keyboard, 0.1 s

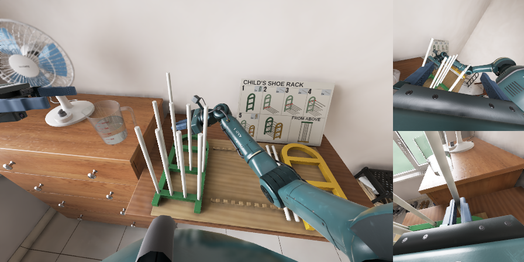R -90 433 504, -90 42 13, 15 1 99, 10. L -301 172 301, 97 7 24, 25 -29 -92, 110. Base. Camera 581, 0 67 74, 100 0 0

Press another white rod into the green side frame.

R> a3 f1 x10
